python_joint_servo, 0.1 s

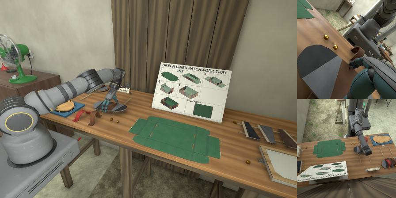R joints 27 75 56 49 -41 111 -157, 496 -44 19, -2 0 -100, -99 15 2, 81, tips 13 -21 98, 18 95 101, 3 97 101. Torso joints 509. Base. Camera -169 -533 486, 84 31 -45, 36 -93 3
arm.servo_j([0.470, 1.306, 0.974, 0.861, -0.718, 1.945, -2.743])
arm.gripper.move(0.081)
arm.move_thumb(0.013, -0.021, 0.098)
arm.move_index(0.018, 0.095, 0.101)
arm.move_middle(0.003, 0.097, 0.101)
torso.move(0.509)
base.move(0.000, 0.000, 0.000)

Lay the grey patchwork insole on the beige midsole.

arm.servo_j([0.478, 1.245, 0.997, 0.866, -0.669, 1.992, -2.692])
arm.move_thumb(0.013, -0.010, 0.102)
arm.move_index(0.017, 0.086, 0.104)
arm.move_middle(0.003, 0.091, 0.102)
